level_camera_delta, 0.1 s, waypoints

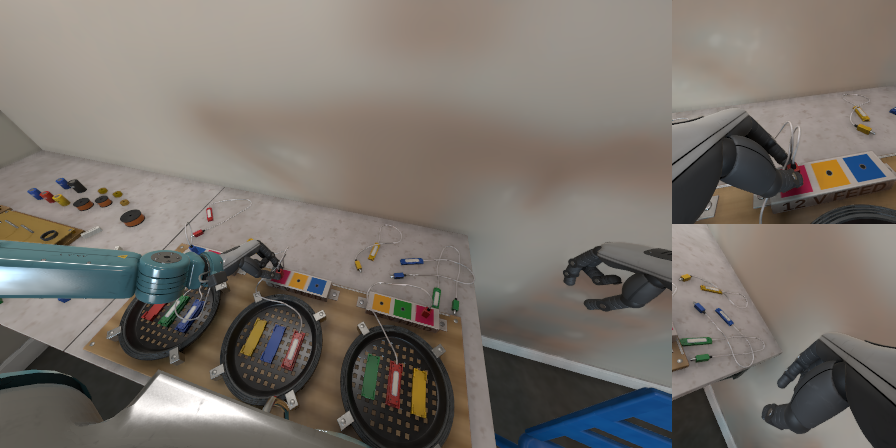R 414 355 169, 0 100 0, -16 0 99, 14, tips 15 27 125, 15 67 125, 7 43 74. L -143 475 277, 61 79 -5, -11 2 -99, 0, tips 17 -37 125, 16 -58 127, 7 -45 64. Base. Head 16 48. Camera 524, 0 74 67, 100 0 0

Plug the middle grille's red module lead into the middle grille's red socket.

R499500500500500500501t500499500i500501500m500501499 L500501499498500501505t499509499i500492499m499501509 B500500500 E499500
